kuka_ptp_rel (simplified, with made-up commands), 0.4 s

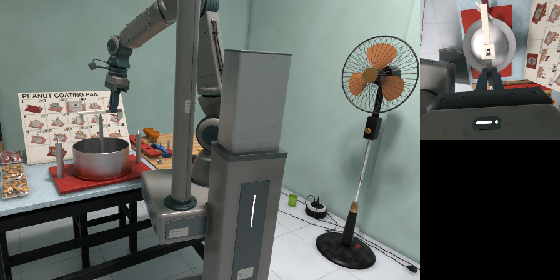R joints -56 7 -17 113 11 57 -71, 363 293 251, -3 13 -99, 97 25 1, 11. Torso joints 401. Base. Camera -785 360 489, 89 -36 -29, -35 -93 7

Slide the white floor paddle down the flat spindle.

PTP_REL {A1 0.20, A2 0.70, A3 0.24, A4 1.07, A5 0.43, A6 -1.71, A7 -0.45}
GRIP(0.0)
